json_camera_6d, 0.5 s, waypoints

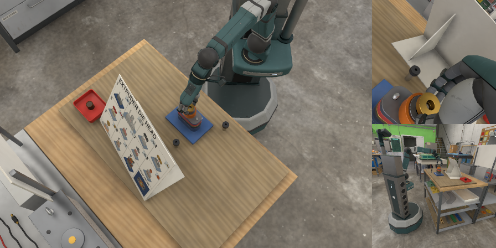R 15 -67 1303, 1 41 91, -69 66 -29, 31, tips 16 22 124, 22 68 125, 4 68 125. Base. Camera 2137, 1 -39 -92
{"arm": {"position": [0.015, -0.067, 1.303], "rotation": [0.722, 0.625, -0.297, -0.692, 0.661, -0.290], "gripper": 0.031, "thumb": [0.016, 0.022, 0.124], "index": [0.022, 0.068, 0.125], "middle": [0.004, 0.068, 0.125]}, "base": [0.000, 0.000, 0.000]}

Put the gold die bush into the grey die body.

{"arm": {"position": [0.015, -0.066, 1.305], "rotation": [0.722, 0.625, -0.297, -0.692, 0.661, -0.291], "gripper": 0.016, "thumb": [0.018, 0.042, 0.119], "index": [0.021, 0.055, 0.121], "middle": [0.004, 0.062, 0.123]}, "base": [0.000, 0.000, 0.000]}
